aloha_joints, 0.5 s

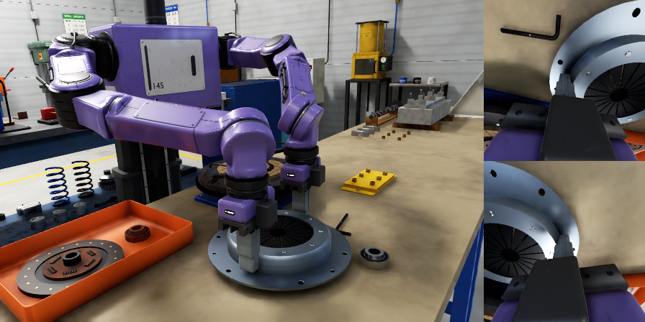R joints 72 24 100 52 -75 -100 45, 643 -213 37, -1 -2 -100, 24 -97 2, 0. L joints 90 -6 57 46 -44 -80 84, 592 -11 36, -1 2 -100, 24 -97 -2, 0. Torso joints 788. Base. Camera 1027 -558 361, -72 64 -28, 67 74 -5
[1.570, -0.098, 0.992, 0.803, -0.760, -1.401, 1.464, 0.00, 1.254, 0.413, 1.752, 0.907, -1.317, -1.739, 0.779, 0.00, 0.788, 0.000, 0.000, 0.000]

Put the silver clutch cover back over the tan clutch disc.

[1.748, -0.035, 1.062, 0.944, -0.669, -1.516, 1.567, 0.00, 1.382, 0.473, 1.772, 1.055, -1.151, -1.928, 0.932, 0.00, 0.788, 0.000, 0.000, 0.000]
